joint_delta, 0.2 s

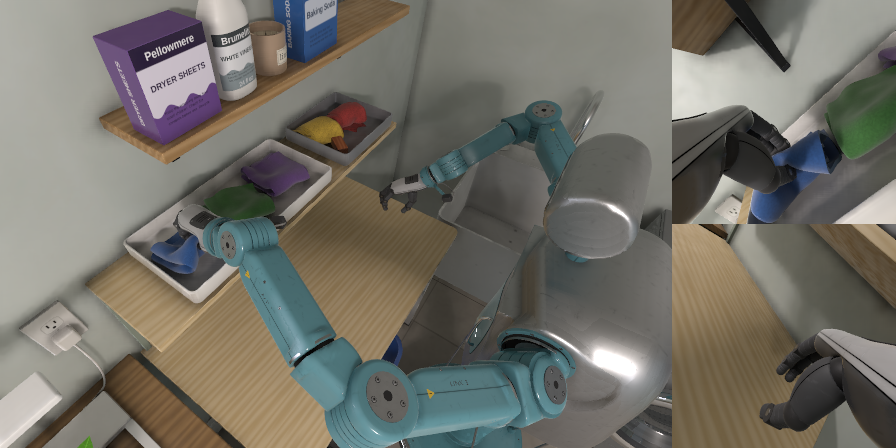R joints 117 59 -121 123 -129 39 -123, 509 -189 965, 14 7 -99, 87 46 15, 42, tips 15 18 124, 21 75 125, 4 76 125. L joints 134 49 -113 73 84 -46 30, 690 363 1224, 39 0 -92, -92 0 -39, 5, tips 11 -39 123, 21 -58 125, 4 -61 125. Torso joints 281. Base. Camera 229 590 1787, 36 -56 -75, -82 -57 3

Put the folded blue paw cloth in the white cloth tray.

R500500500500500500500501t500500500i500500500m500500500 L494484507470547447459495t507479491i499513495m500511496
